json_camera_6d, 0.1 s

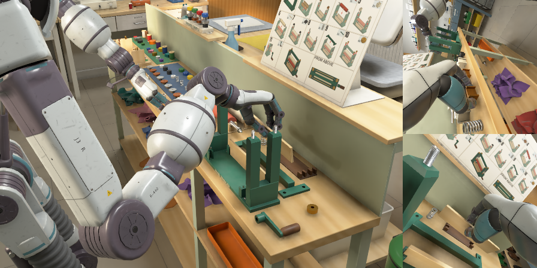R 195 -12 1193, 41 81 42, 84 -52 18, 1, tips 23 47 153, 32 68 154, 6 68 154. L -144 -109 1616, 62 53 58, -45 -37 82, 27, tips 22 -35 153, 30 -83 154, 6 -83 155. Base. Camera 672, -4 -88 -47
{"right": {"position": [0.195, -0.012, 1.193], "rotation": [-0.362, -0.280, 0.889, 0.836, -0.520, 0.176], "gripper": 0.001, "thumb": [0.023, 0.047, 0.153], "index": [0.032, 0.068, 0.154], "middle": [0.006, 0.068, 0.154]}, "left": {"position": [-0.144, -0.109, 1.616], "rotation": [-0.645, 0.764, -0.010, -0.447, -0.367, 0.816], "gripper": 0.027, "thumb": [0.022, -0.035, 0.153], "index": [0.030, -0.083, 0.154], "middle": [0.006, -0.083, 0.155]}, "base": [0.000, 0.000, 0.000]}

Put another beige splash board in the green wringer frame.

{"right": {"position": [0.129, -0.004, 1.175], "rotation": [-0.381, -0.260, 0.887, 0.875, -0.411, 0.255], "gripper": 0.000, "thumb": [0.025, 0.076, 0.140], "index": [0.030, 0.050, 0.145], "middle": [0.006, 0.058, 0.148]}, "left": {"position": [-0.144, -0.109, 1.616], "rotation": [-0.646, 0.764, -0.010, -0.447, -0.368, 0.815], "gripper": 0.013, "thumb": [0.025, -0.066, 0.142], "index": [0.030, -0.063, 0.148], "middle": [0.007, -0.071, 0.150]}, "base": [0.000, 0.000, 0.000]}
